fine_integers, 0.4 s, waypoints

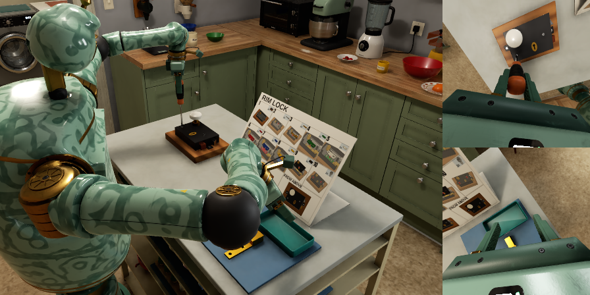R 540 -143 174, 58 1 -81, 0 -100 -1, 70. L 397 558 237, 0 -1 -100, -23 -97 1, 28. Base. Camera 188 -811 797, 23 82 -52, 96 -27 0
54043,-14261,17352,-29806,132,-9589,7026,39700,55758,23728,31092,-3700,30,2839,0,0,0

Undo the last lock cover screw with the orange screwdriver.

54009,-14224,17258,-29816,128,-9580,7026,39647,55565,23328,29357,10961,-102,0,23,13,-1
